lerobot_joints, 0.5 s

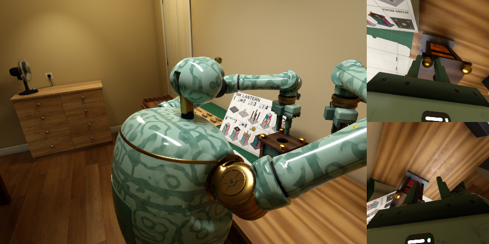R joints 141 38 -114 91 157 -112 135, 513 -216 293, 0 0 -100, -78 -63 0, 44. L joints 120 4 -102 54 150 -114 82, 592 34 221, -3 0 -100, -9 -100 0, 34. Torso joints 258. Base. Camera -216 -538 660, 45 81 -39, 86 -51 -6
{"right_j1.pos": 141.0, "right_j2.pos": 37.5, "right_j3.pos": -113.9, "right_j4.pos": 91.1, "right_j5.pos": 157.4, "right_j6.pos": -112.3, "right_j7.pos": 135.0, "right_grip.pos": 40, "left_j1.pos": 119.6, "left_j2.pos": 3.6, "left_j3.pos": -102.3, "left_j4.pos": 54.3, "left_j5.pos": 150.1, "left_j6.pos": -114.1, "left_j7.pos": 81.7, "left_grip.pos": 31, "t1.pos": 257.6, "forward.pos": 0.0, "left.pos": 0.0, "turn_left.pos": 0.0}

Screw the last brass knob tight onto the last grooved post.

{"right_j1.pos": 141.1, "right_j2.pos": 37.5, "right_j3.pos": -113.9, "right_j4.pos": 91.1, "right_j5.pos": 157.5, "right_j6.pos": -112.4, "right_j7.pos": 135.0, "right_grip.pos": 40, "left_j1.pos": 121.9, "left_j2.pos": 4.1, "left_j3.pos": -106.4, "left_j4.pos": 56.0, "left_j5.pos": 151.8, "left_j6.pos": -110.3, "left_j7.pos": 140.2, "left_grip.pos": 14, "t1.pos": 257.2, "forward.pos": 0.2, "left.pos": -0.2, "turn_left.pos": 0.0}
